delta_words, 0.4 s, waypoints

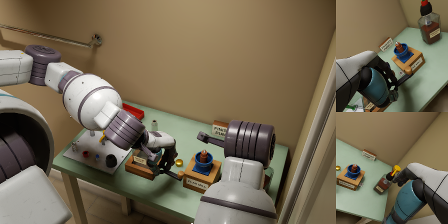R 203 663 570, 0 100 0, 57 0 82, 119, tips 21 -14 152, 30 130 154, 6 130 155. L -22 804 733, 0 100 0, -64 -1 -77, 19, tips 22 -39 152, 34 -79 154, 8 -79 154. Camera 918, 0 62 78, 100 0 0

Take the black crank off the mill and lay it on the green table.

R down 1 L down 75 near 1 cw 1 close 15t502478493i498511497m500511496
